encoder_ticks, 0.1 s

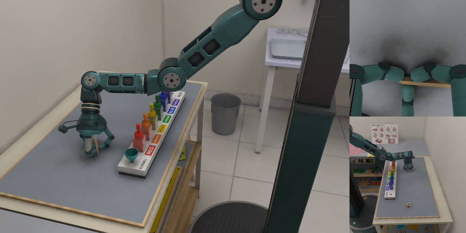R joints -19 40 51 40 -88 94, 543 231 7, 0 0 -100, 25 -97 0, 14, tips 0 -15 135, 12 7 135, -14 8 135. Torso joints 675. Base. Camera -29 949 706, 30 -79 -54, -93 -36 -1
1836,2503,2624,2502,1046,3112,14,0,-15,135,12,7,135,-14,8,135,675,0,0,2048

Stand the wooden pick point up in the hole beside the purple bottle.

1836,2502,2626,2502,1045,3113,0,0,-14,135,10,6,134,-11,7,134,675,0,0,2048
